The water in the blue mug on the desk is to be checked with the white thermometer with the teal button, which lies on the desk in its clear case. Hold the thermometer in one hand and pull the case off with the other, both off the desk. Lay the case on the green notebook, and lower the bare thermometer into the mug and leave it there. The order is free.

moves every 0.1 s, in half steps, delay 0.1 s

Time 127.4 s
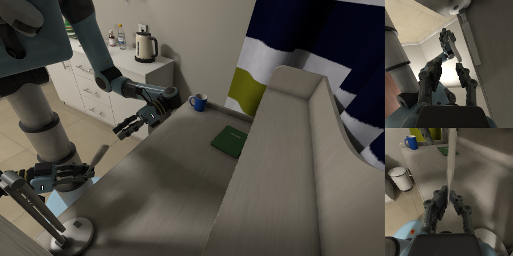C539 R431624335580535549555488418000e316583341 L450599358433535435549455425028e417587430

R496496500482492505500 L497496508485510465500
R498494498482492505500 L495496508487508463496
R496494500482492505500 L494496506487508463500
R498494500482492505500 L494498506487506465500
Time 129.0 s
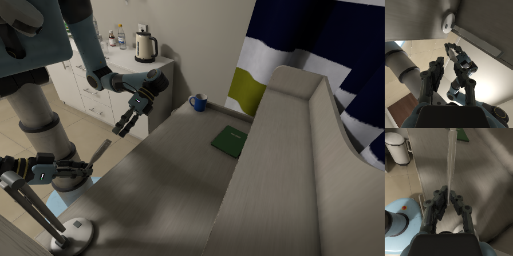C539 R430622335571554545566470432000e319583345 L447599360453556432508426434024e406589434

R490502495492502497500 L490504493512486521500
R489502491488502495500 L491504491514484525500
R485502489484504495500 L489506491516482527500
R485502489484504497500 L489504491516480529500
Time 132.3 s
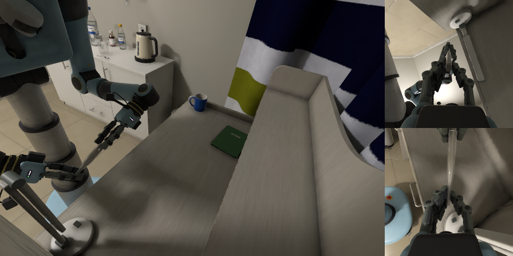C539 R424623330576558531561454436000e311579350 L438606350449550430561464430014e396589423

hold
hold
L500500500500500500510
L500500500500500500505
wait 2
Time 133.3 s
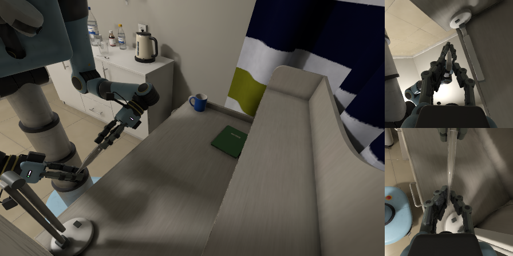C539 R424623330576558531561453436000e311579350 L438605351449550430561464430019e396589423

L500500502500500500481
hold
hold
hold
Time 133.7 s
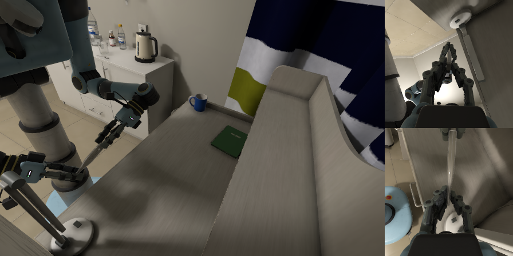C539 R424623330576558531561453436000e311579350 L438605351449550430561463430010e396589424

hold
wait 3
R498500498 L504496502
R496502496 L505494508
R493506491 L511488515
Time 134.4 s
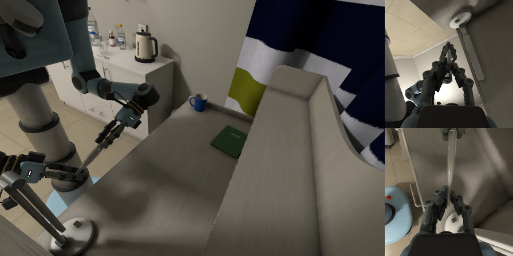C539 R424623330576558531561453436000e311579349 L439605351449550430561463430010e397589424

R491510487 L516484523
R487512483502502500500 L524478532
R485512481 L527474536
R485512483 L529472538
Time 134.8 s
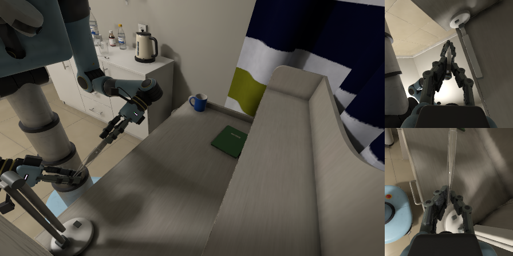C539 R422625327576557531561454436000e308580344 L442602356449550430561464430010e402589431

R487510485 L531472540
R491508489 L531470542
R494506494 L531470542
L531472540500500498500
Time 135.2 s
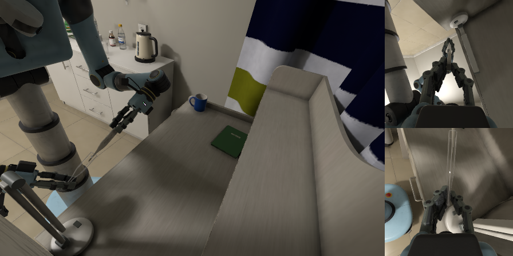C539 R420627324576557531561454435000e305579340 L448596365449550430561464430009e410588442

L531474540500500496500
L529478542501502490500
L529482542503504484500
L527486542506506474500
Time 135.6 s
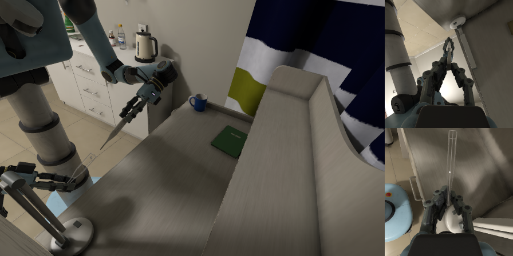C539 R420627324576557531561454435000e305579339 L454591373451553431559461429009e418584452

L527490544506506468500
L527494546507508464500
L527496548509510465500
L529496548511512463500
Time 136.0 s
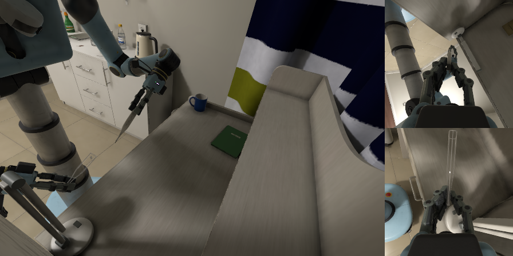C539 R420627324576557531561454435000e305579339 L459589382460566436545453424009e422580463

L531496548513512463500
L530496550513514463500
L528496552515514465500
L530496554517514465500
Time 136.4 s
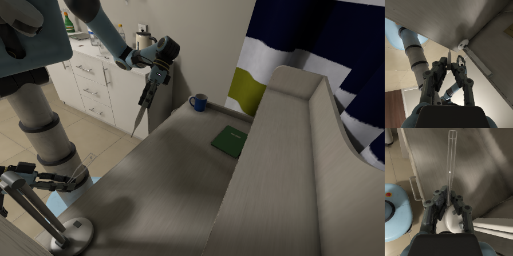C539 R420627324576557531561454435000e305579339 L465588392474580445525451417009e426574472

L530496554517516465500
L532498557516516467500
L532498557518516469500
L534498559520518471500
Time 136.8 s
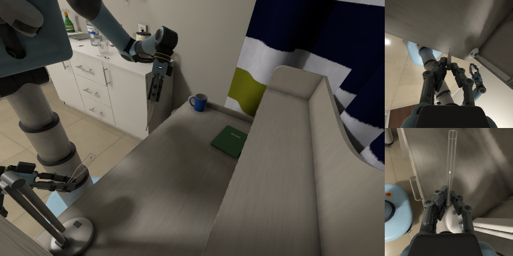C539 R420627324576557531561454435000e305579339 L471587403489590457505458409009e429565483

L534500561522518472500
L533500563524518474500
L533500563524520476500
L535500565526520478500
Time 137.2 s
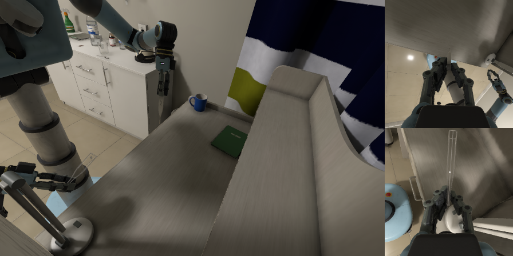C539 R420627324576557531561454435000e305579339 L478587415502596473487473405009e431557491

L537502567526520478500
L537502571528520478500
L539502573530520480500
L539504575529520484500
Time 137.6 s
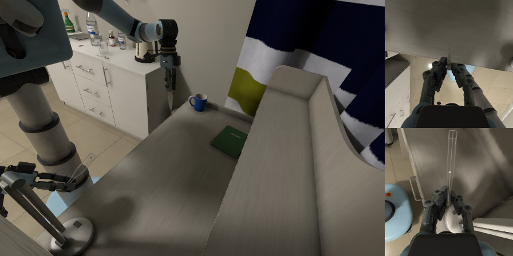C539 R420627324576557531561454435000e305579339 L486588429514598489470494405009e431546498

L540504577531522486500
L542506579531522488500
L544508583533520488500
L546512590533520490500
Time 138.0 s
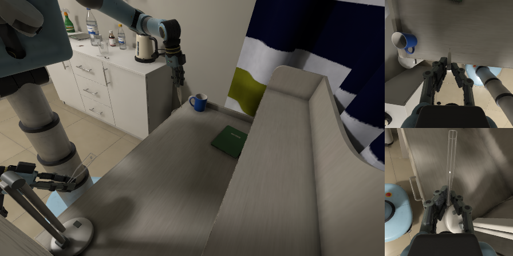C539 R420627324576557531561454435000e305579339 L494589444523597507456517412009e432537503

L547514592535520493500
L547514594533518494500
L547516592530514496500
L542516583526512498500
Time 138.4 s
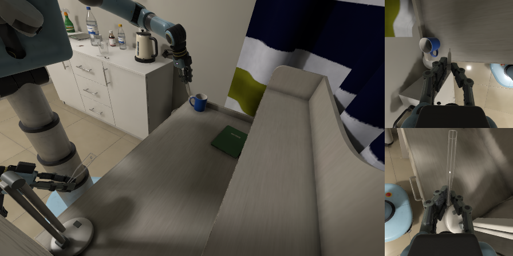C539 R420627324576557531561454435000e305579339 L504592463529592525447538424009e432532506

L533514569522508498500
L523510548516506499500
L514506529
L507502513504502498500
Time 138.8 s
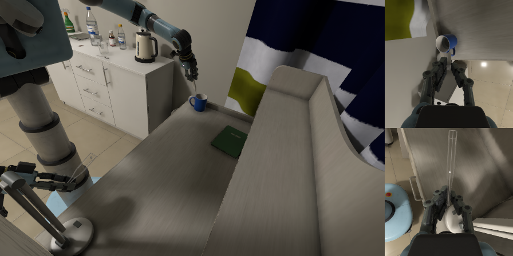C539 R420627324576557531561454435000e305579340 L510595476531588536443548433009e431534505

hold
L498500498500500500500
hold
hold
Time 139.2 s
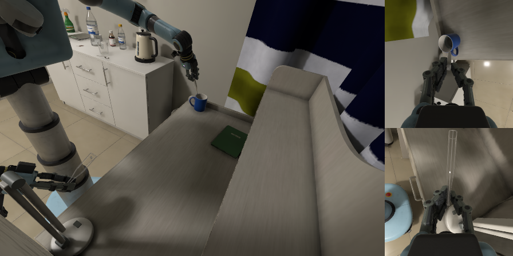C539 R420627324576557531561454435000e305579340 L511595477532587537442549434009e431534505

R500498504510502503500 L502504500
R497498508520504505500 L504510500
R497496512529506508500 L508520503502500498500
R495496514535508509500 L512532505
